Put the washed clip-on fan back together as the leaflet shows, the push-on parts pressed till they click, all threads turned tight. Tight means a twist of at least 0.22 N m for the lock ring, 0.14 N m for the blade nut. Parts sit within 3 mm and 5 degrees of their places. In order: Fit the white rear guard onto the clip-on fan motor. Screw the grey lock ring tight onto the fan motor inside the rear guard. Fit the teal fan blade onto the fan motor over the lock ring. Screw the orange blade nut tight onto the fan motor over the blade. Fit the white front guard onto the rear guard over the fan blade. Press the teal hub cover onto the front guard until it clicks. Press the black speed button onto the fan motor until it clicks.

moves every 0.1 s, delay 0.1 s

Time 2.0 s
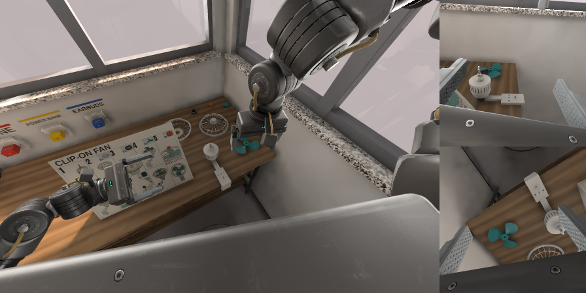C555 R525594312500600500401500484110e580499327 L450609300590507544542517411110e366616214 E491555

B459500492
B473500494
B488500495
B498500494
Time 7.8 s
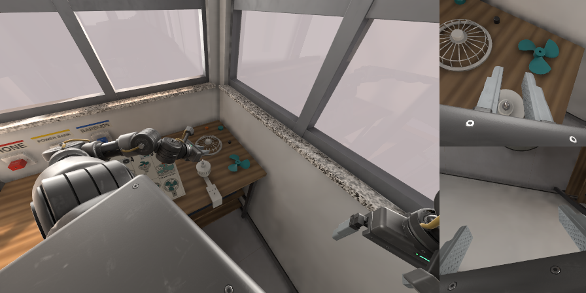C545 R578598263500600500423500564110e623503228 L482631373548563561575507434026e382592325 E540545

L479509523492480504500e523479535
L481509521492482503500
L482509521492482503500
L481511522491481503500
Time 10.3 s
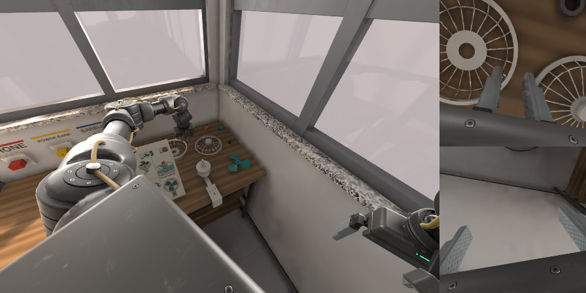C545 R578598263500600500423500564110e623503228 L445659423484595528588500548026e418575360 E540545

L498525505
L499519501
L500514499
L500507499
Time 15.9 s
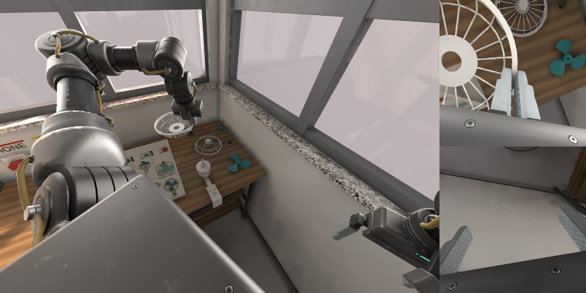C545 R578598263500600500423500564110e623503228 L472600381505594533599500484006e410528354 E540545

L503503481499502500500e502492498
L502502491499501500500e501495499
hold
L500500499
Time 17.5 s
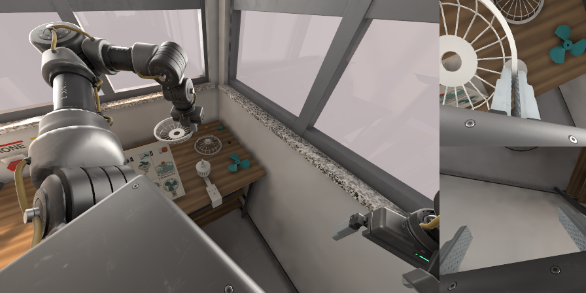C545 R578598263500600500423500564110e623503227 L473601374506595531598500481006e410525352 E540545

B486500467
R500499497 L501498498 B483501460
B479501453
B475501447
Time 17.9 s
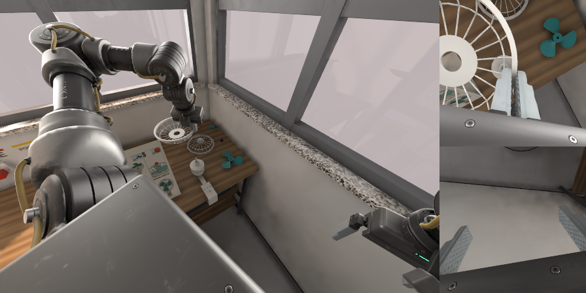C545 R578598263500600500423500564110e623503228 L473601374506595531598500481006e410525352 E540545

R500500499 L500500499 B473501441
B470502434
L500499499 B468502428
B466502425
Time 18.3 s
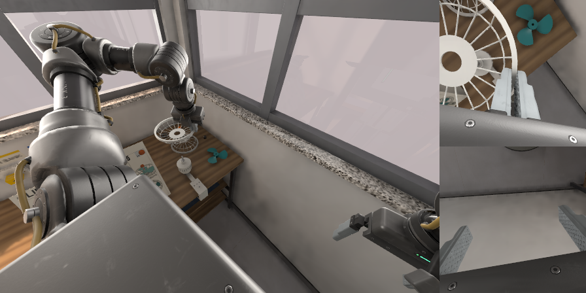C545 R579598262500600500423500564110e623503227 L474601374506595531598500481006e411525352 E540545

R500500499 B465503422
B463503418
L500500499500501500500 B462503416
B461503416
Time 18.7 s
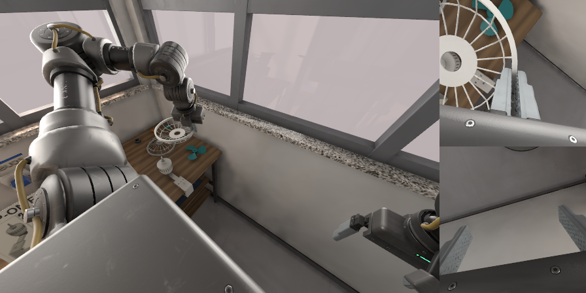C545 R579598262500600500423500564110e623503227 L474601374506595531598500481006e411524352 E540545

R499499499 B461503414
L499499500 B461503415
B462503416
B463503418
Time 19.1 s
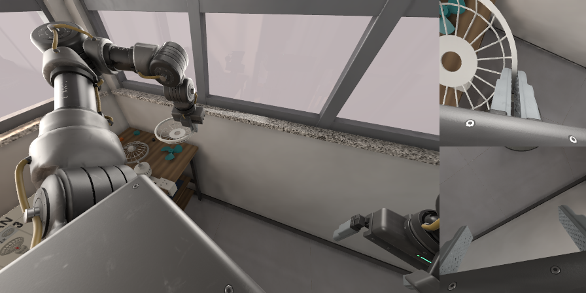C545 R579598262500600500423500564110e623503227 L474601374506595531598500480006e411525353 E540545

B464503420
B465503424
B467503428
B470503434
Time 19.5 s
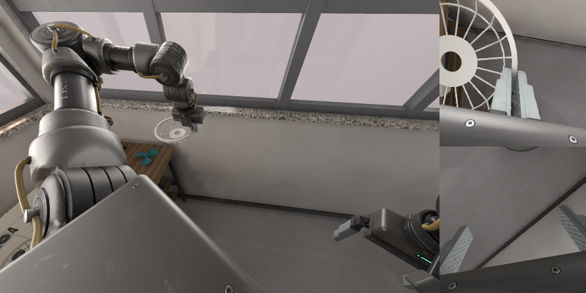C545 R579598262500600500423500564110e623503227 L474601374506595531598500480006e411525353 E540545

B472502439
B474502445
B477502451
R499500501 L498500500 B480502457
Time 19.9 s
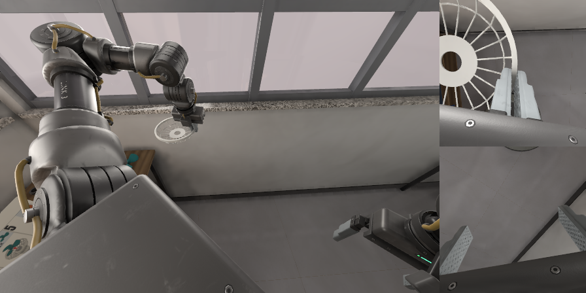C545 R579598262500600500423500564110e623503227 L474601374506595531598500480006e411525353 E540545

B484501466
B488501473
R500500502 B491501479
L499501502500499500500 B495501486
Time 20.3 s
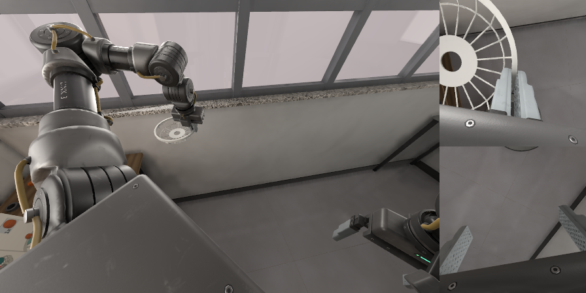C545 R579598263500600500423500564110e623503228 L473601374506595532598500480006e411525353 E540545

R500500501 B498501495
L499500500 B500501503
B500501512
B500501523
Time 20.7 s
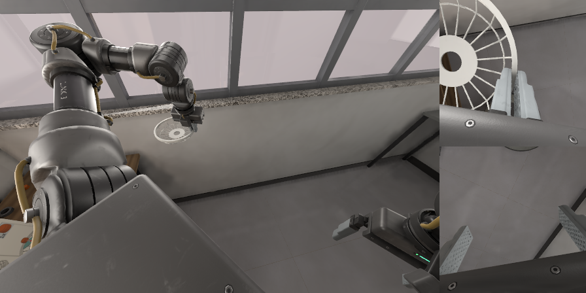C545 R578598263500600500423500564110e623503228 L473601374506595532598500481006e410525353 E540545

R499500500 B500501532
L498500500 B500501541
R499500501 L498500500 B500501549
B500501556
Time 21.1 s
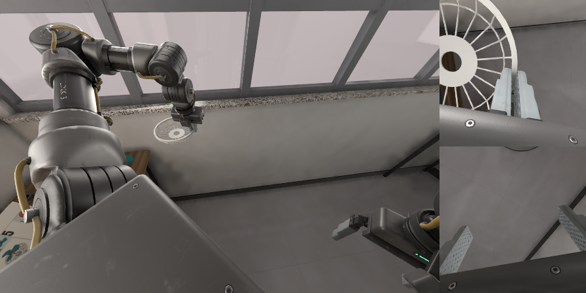C545 R578598263500600500423500564110e623503228 L473601374506595532598500481006e410525353 E540545

B500501563
B500501569
L498499499 B500501574
B499501577
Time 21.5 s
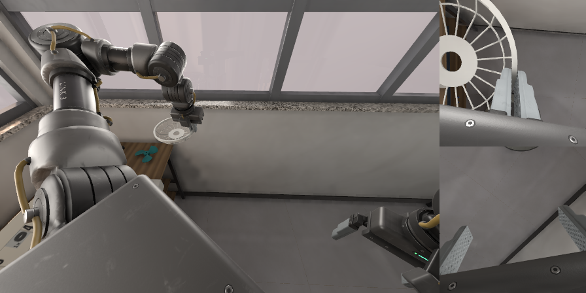C545 R578598263500600500423500564110e623503228 L473601374506595531598500481006e410525352 E540545

R499500500 B499501581
B499501583
B500501585
L500500500 B499501585
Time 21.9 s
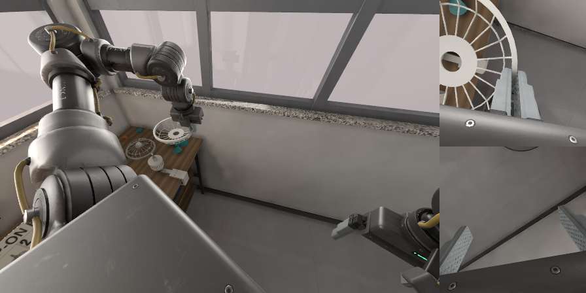C545 R578598263500600500423500564110e623503228 L472601374506595531598500481006e409525352 E540545

B499501584
B499501581
B499501580
B499501575
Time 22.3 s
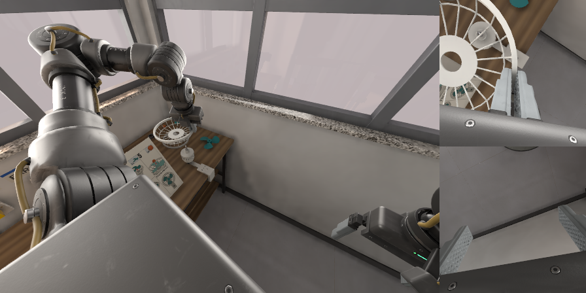C545 R578598263500600500423500564110e623503228 L472601374506595531598500481006e409525352 E540545

B499502571
B499502565
B499502558
L501499499 B499502551
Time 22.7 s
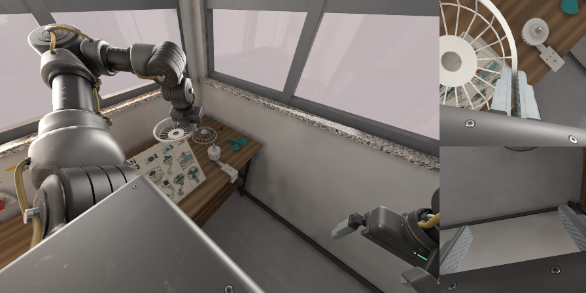C545 R578598263500600500423500564110e623503228 L472601374506595531598500481006e410525352 E540545

B499502545
R501500499 B499502536
L501500500 B499502527
R501500499 B499502518
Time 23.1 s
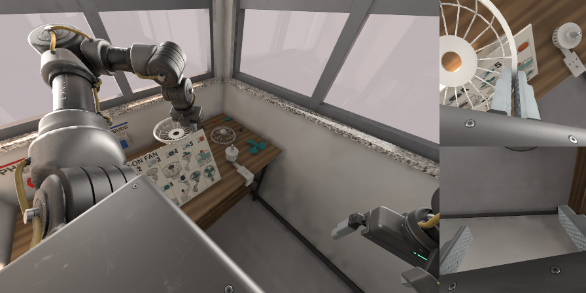C545 R578598263500600500423500564110e623503228 L473601374506595532598500481006e410525352 E540545

L502499500 B499502510
R501500498 L502499499
hold
hold
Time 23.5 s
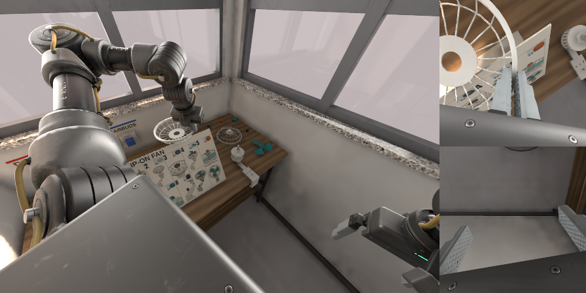C545 R578598263500600500423500564110e623503228 L473601374506595532598500481006e410525352 E540545

hold
hold
L504497504 B500500500
L509492508500501500500
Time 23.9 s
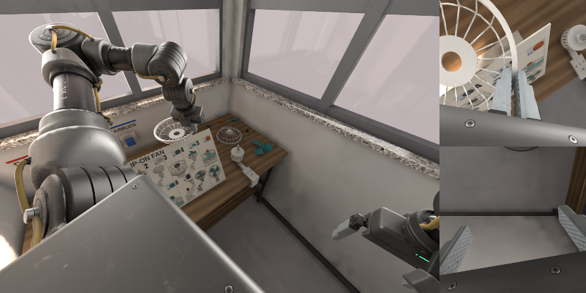C545 R578598263500600500423500564110e623503228 L473601374506595532598500481006e410525352 E540545

L519486516500503500500
L527481523500505500500
L534478529500506500500
L538477531501507500500e535480505
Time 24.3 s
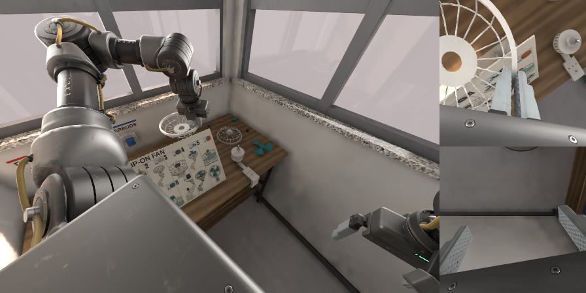C545 R578598263500600500423500564110e624503228 L480596380508595531597500477006e416521354 E540545

L542480531501508500500e539481505
L545483530501508500500e543484506
L547490526500509500500
L549497523501509500500
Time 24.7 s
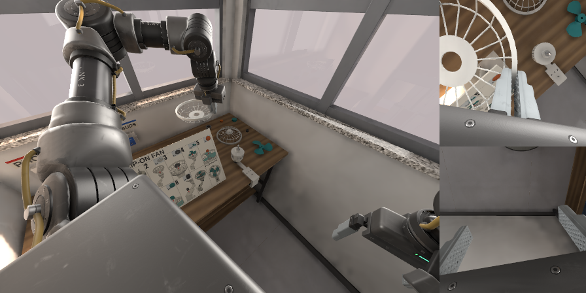C545 R578598263500600500423500564110e623503228 L496588393510595530594500467006e432514356 E540545

L549509516501509500500
L547520507501509500500
L540532496501509500500
L533539487500509500500
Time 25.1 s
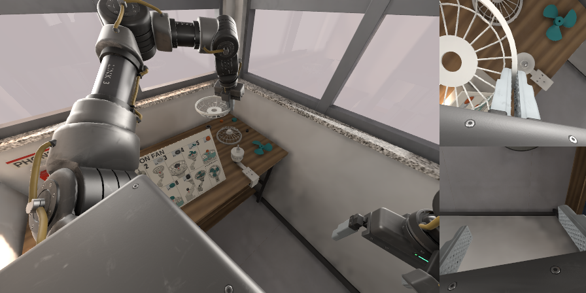C545 R578599263500600500423500564110e623503228 L516591399514595529589501455006e450515359 E540545

L525545480500509500500e518519507
L518547477500509500500e514520507
L512548474500508500500e508527509
L509546472500507500500e505532510
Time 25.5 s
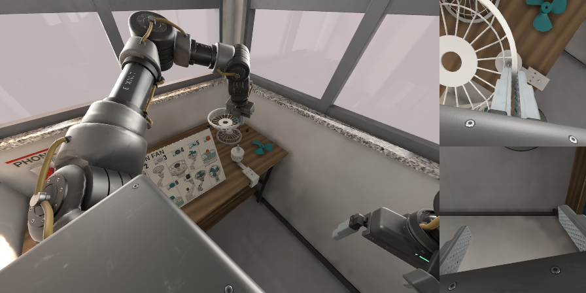C545 R578598263500600500423500564110e623503228 L528608393517595527583501444006e459522362 E540545

L506542474500506500500
L503536477500505500500
L501525484500504500500
L500515489
